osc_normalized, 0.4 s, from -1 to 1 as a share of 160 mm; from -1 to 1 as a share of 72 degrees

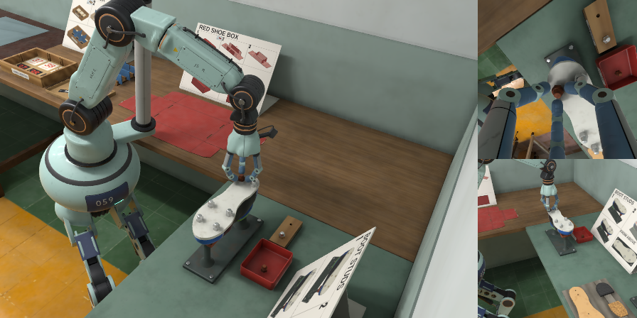R 403 272 178, 1 -1 -100, 81 -59 1, 24, tips 0 -20 147, 17 10 147, -17 10 146. Camera 1125 -283 915, -64 48 -60, 57 82 5

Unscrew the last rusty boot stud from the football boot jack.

[0.001, 0.001, -0.016, 0.006, -0.001, -0.596, 0.65, 0.000, 0.000, 0.000, 0.000, 0.000, 0.000, 0.000, 0.000, 0.000]
